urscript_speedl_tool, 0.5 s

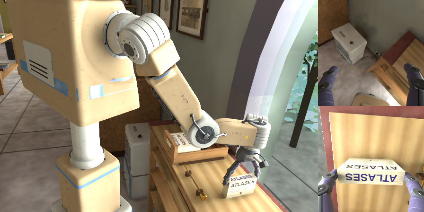R 346 586 688, -1 100 0, -95 0 -30, 124, tips 0 -70 146, 0 71 147. L -180 467 1231, 45 77 46, 87 -25 -43, 126, tips 0 74 146, 0 -74 147. Base. Camera 667, 2 40 92, 100 -5 0

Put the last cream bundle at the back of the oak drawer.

speedl(in_tool([-0.005, 0.001, -0.035, 0.00, 0.00, 0.04]), a=5) # right
rq_move(44) # right
set_thumb([0.000, 0.050, 0.007]) # right
set_index([0.000, -0.077, 0.006]) # right
speedl(in_tool([0.000, 0.000, 0.000, 0.00, 0.00, 0.00]), a=5) # left
rq_move(0) # left
set_thumb([0.000, 0.000, 0.000]) # left
set_index([0.000, 0.000, 0.000]) # left
set_base([0.000, 0.000, 0.000])
